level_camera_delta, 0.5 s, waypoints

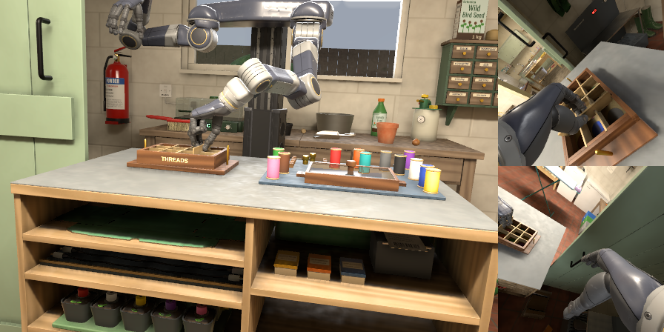R -401 -164 1413, 0 100 0, -36 0 -93, 96, tips 15 -12 123, 21 106 124, 4 106 125, -13 107 122, -28 104 102. L -118 155 1093, -15 99 1, 93 15 -34, 0, tips 15 -39 123, 23 -53 125, 6 -51 124, -10 -43 56, -22 -42 51. Base. Camera 1115, 1 18 98, 100 -5 0

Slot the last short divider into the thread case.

R500500500500500500500t500500500 L500503502498500500501t494469483i496518491m499516490r500501501l500500500 B500500500
